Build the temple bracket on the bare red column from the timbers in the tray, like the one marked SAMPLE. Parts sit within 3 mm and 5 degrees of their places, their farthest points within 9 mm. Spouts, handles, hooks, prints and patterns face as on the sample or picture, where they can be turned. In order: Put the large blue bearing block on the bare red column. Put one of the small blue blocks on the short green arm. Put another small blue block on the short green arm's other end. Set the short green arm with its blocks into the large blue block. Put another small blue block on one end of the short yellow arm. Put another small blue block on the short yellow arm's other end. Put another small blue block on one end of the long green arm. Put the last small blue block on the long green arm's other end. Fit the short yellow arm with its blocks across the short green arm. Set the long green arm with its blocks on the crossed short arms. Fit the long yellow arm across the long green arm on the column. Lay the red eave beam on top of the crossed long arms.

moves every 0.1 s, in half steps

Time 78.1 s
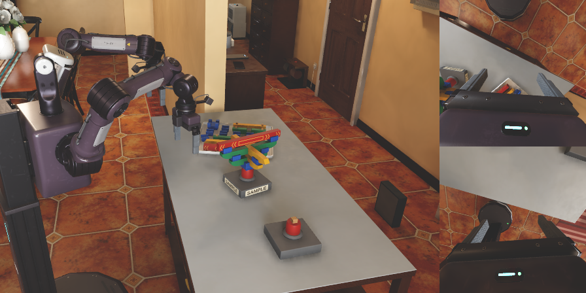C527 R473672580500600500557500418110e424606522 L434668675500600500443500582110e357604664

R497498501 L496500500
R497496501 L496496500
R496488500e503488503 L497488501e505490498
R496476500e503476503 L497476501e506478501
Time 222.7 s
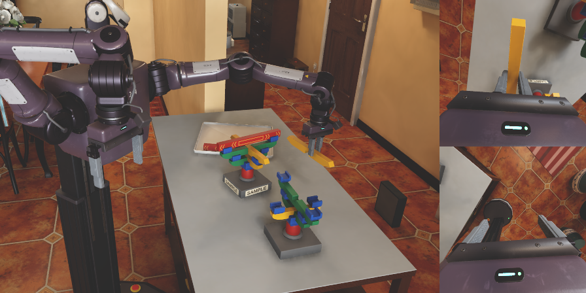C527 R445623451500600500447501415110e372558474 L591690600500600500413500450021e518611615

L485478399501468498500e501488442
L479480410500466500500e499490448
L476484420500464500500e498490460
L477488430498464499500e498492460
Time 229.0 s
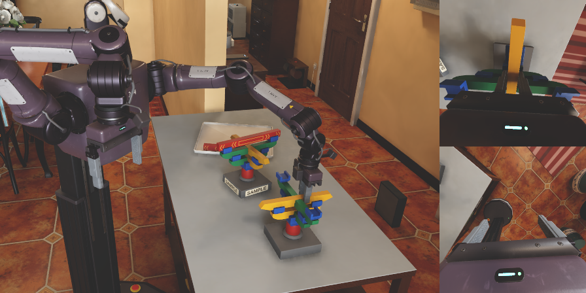C527 R445623451501600500447501415110e372558474 L572701543501600499529499404021e517612591

L496514505
hold
hold
L498508501500500500512
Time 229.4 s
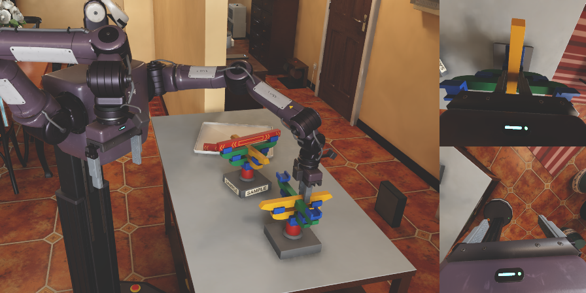C527 R445623451501600500447501415110e372558474 L572701543501600499529499404021e517612591

L498500499
L498498499
hold
hold
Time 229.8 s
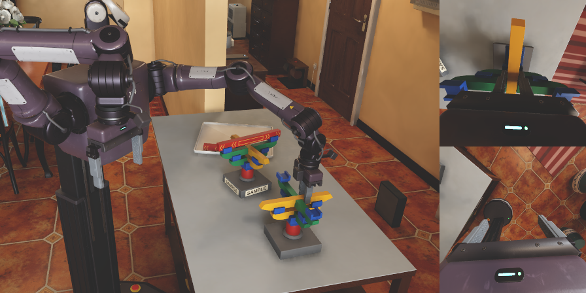C527 R445623451501600500447501415110e372558474 L572701543501600499529499404032e517612591

hold
hold
hold
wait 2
L496500505
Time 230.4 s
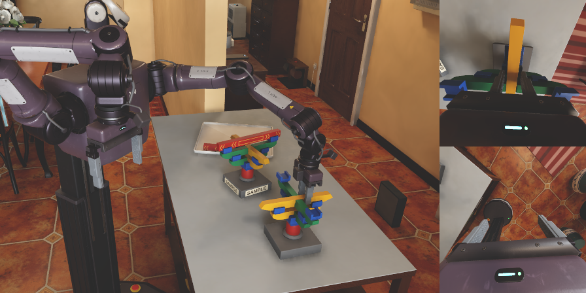C527 R445623451501600500447501415110e372558474 L572701543501600499529499404033e517612591

hold
L496498505
hold
hold
hold
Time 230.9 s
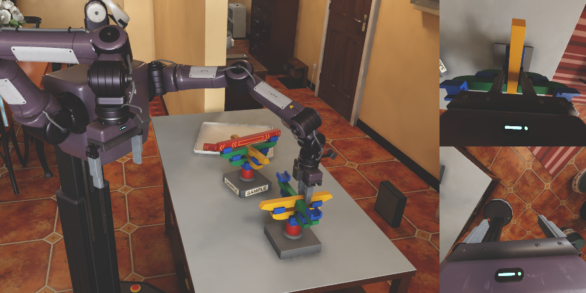C527 R445623451501600500447501415110e372558474 L572701543501600499529499404033e517612592

L497478503
L496454505
L499440518
L499440537500502500500
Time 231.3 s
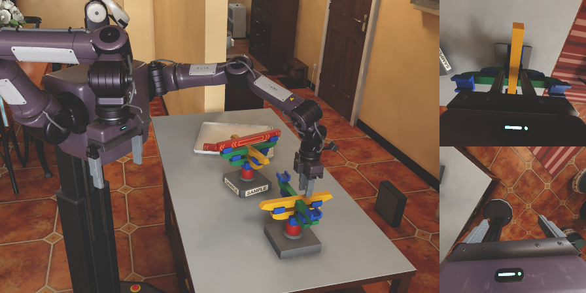C527 R445623451501600500447501415110e372558474 L573693544501600499529499404033e517607594

L503454566500504500500
L507470592500506500500
L508484605
L507492607499504502500
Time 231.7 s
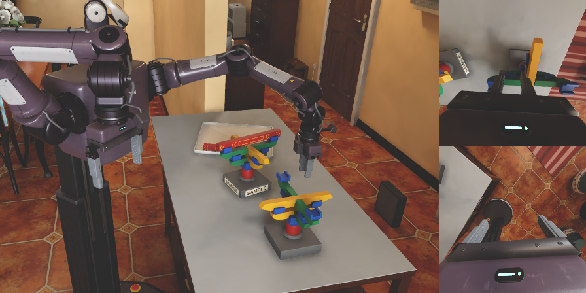C527 R445623451501600500447501415110e372558474 L574685562501600499525499403033e517602610

L507498607500506500500
L508500605500506500500e490494562
L506502604500506500500
L506504604500506500500
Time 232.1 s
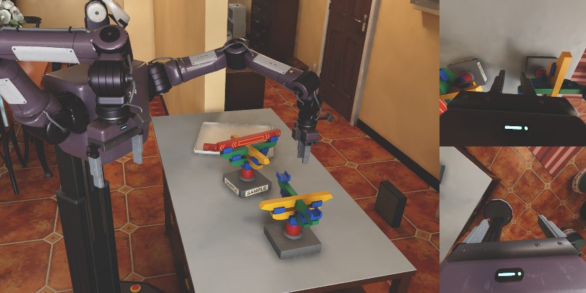C527 R445623451501600500447501415110e372558474 L577685586501600498521498402033e514601627

L505506606502506501500
L503506606502504501500
L502508605500504500500
L502510605500506500500
